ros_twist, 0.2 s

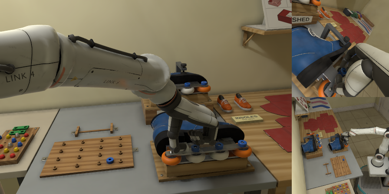R 511 -231 93, 1 0 -100, 57 -82 1, 14, tips 25 43 155, 25 93 158, 9 62 105, -14 57 94, -30 56 84. Base. Camera -110 -239 516, 90 20 -38, 19 -98 -5

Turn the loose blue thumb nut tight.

twist: {linear: {x: -0.058, y: -0.069, z: -0.003}, angular: {x: 0.00, y: 0.00, z: 0.00}}
gripper: {position: 0.013}
thumb: {thumb_x: 0.000, thumb_y: 0.000, thumb_z: 0.000}
index: {index_x: 0.000, index_y: 0.000, index_z: 0.000}
middle: {middle_x: 0.000, middle_y: 0.000, middle_z: 0.000}
ring: {ring_x: 0.000, ring_y: 0.000, ring_z: 0.000}
little: {little_x: 0.000, little_y: 0.000, little_z: 0.000}
cmd_vel: {linear: {x: 0.000, y: 0.000}, angular: {z: 0.00}}
